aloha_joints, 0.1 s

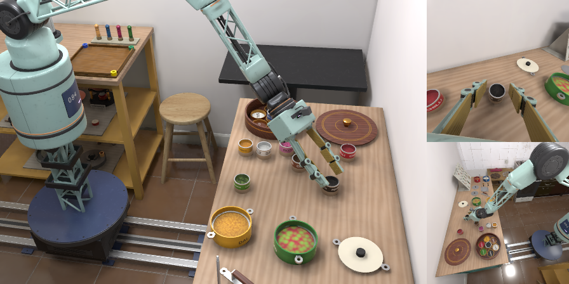R joints 9 66 81 -126 25 -34, 1141 -299 70, 64 -45 -62, -58 -82 0, 68. Torso joints 216. Camera 1015 -1374 1050, -17 76 -63, 98 19 -4
[0.162, 1.149, 1.414, -2.205, 0.439, -0.597, 0.39, 0.216]

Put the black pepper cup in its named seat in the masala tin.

[0.164, 1.165, 1.396, -2.204, 0.437, -0.601, 0.27, 0.216]
